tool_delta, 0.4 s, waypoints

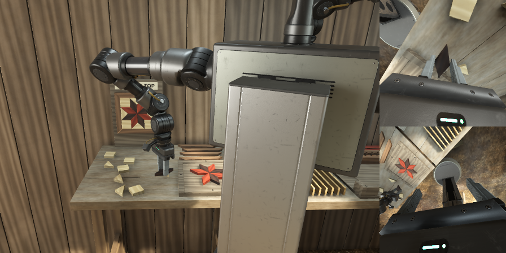R 368 201 924, 0 100 0, 89 0 -46, 110. L -100 579 1018, 0 100 0, -56 0 83, 36. Base. Camera 654, 1 35 94, 100 -2 0

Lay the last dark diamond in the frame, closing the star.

R500500500500500500500 L405468503500500511490 B500500500
